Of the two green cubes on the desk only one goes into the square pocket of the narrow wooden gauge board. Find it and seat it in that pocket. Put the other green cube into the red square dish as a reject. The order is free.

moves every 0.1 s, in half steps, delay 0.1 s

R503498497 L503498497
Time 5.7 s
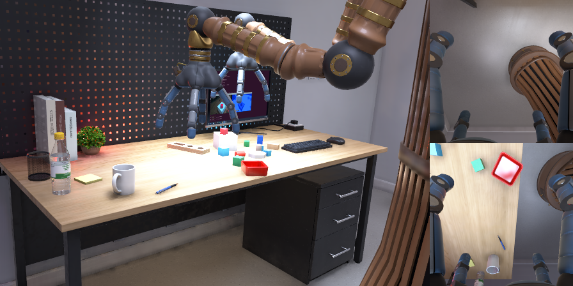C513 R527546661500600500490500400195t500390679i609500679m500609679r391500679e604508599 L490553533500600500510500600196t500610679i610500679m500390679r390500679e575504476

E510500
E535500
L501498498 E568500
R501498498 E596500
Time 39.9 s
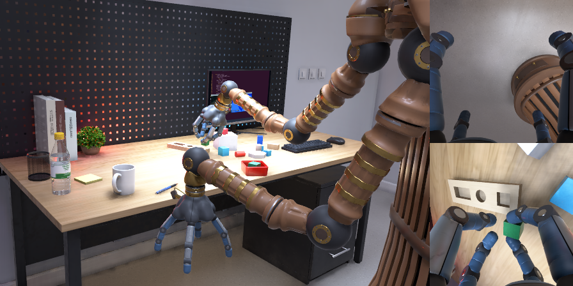C513 R489608737459588524517534407034t500475676i529497676m497529676r477500674e586576646 L490650533500600500510500600196t500610679i610500679m500390679r390500679e575601476

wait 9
R496498509
R489498523499498498500
R483496537496498498500
R481498542495498496500
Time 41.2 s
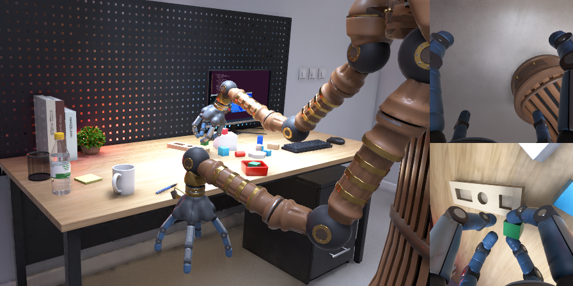C513 R488608739460588524518533407034t500475676i529497676m497529676r477500674e584573648 L490650533500600500510500600196t500610679i610500679m500390679r390500679e575601476

R482502539
R484504531499500498500
R492512517499500498500
R499518506
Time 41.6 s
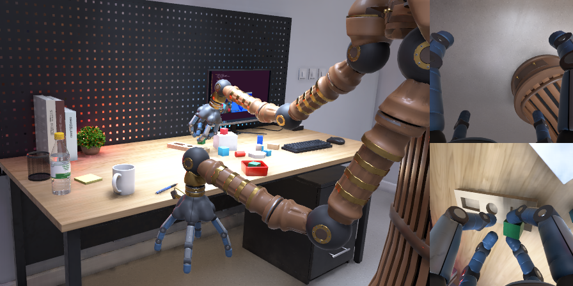C513 R484609748462590520520530407034t500475676i529497676m497529676r477500674e578562655 L490650533500600500510500600196t500610679i610500679m500390679r390500679e575601476

R501518497
R501510497
R502504496
hold
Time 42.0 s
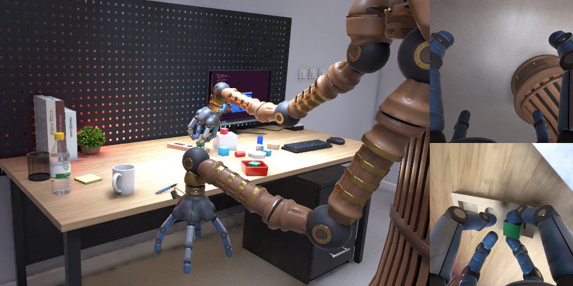C513 R483613749462590520520529407034t500475676i529497676m497529676r477500674e577561655 L490650533500600500510500600196t500610679i610500679m500390679r390500679e575602476

hold
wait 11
R502498499
R502500499504500502500
R502504496
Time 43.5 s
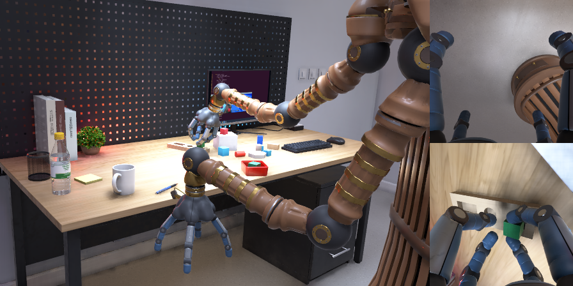C513 R483614749462590520520530407034t500475676i529497676m497529676r477500674e577561655 L490650533500600500510500600196t500610679i610500679m500390679r390500679e575601476

R502508496
R502506499
R502508499
R502506496
